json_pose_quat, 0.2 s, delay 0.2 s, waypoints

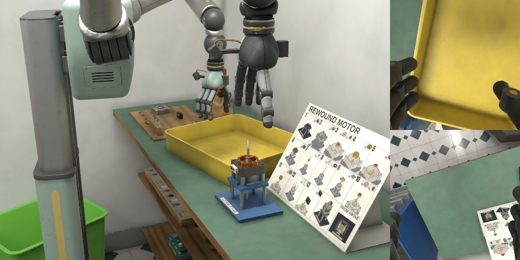R 362 -560 1228, 0 0 -100, 0 100 0, 126, tips 0 -75 145, 23 74 147, 0 74 147, -23 74 147. L 410 183 997, -1 -2 -100, 79 62 -2, 89, tips 0 55 145, 23 -51 147, 0 -51 147, -23 -51 147. Base. Camera 104 -1530 1528, 13 94 -32, 99 -14 -3
{"right": {"position": [0.362, -0.560, 1.228], "rotation": [0.001, 0.000, -1.000, -0.002], "gripper": 0.126, "thumb": [0.000, -0.075, 0.145], "index": [0.023, 0.074, 0.147], "middle": [0.000, 0.074, 0.147], "ring": [-0.023, 0.074, 0.147]}, "left": {"position": [0.410, 0.183, 0.997], "rotation": [0.001, -0.438, -0.899, 0.013], "gripper": 0.089, "thumb": [0.000, 0.055, 0.145], "index": [0.023, -0.051, 0.147], "middle": [0.000, -0.051, 0.147], "ring": [-0.023, -0.051, 0.147]}, "base": [0.000, 0.000, 0.000]}

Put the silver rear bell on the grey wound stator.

{"right": {"rotation": [0.001, 0.000, -1.000, -0.001]}, "left": {"position": [0.390, 0.298, 0.976], "rotation": [0.002, -0.470, -0.882, 0.007], "gripper": 0.086, "thumb": [0.000, 0.053, 0.145], "middle": [0.000, -0.050, 0.147]}}
